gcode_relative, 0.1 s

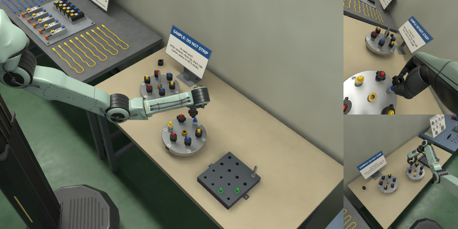R 747 102 1043, -1 0 -100, 19 98 0, 16, tips 19 31 148, 20 78 150, 8 54 76, -14 51 67. Base. Camera 502 -1016 2328, 8 65 -75, 99 -13 0

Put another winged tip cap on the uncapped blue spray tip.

G91 G1 X2.4 Y-1.9 Z-10.9 A0.0 B0.0 C0.4 S0.3
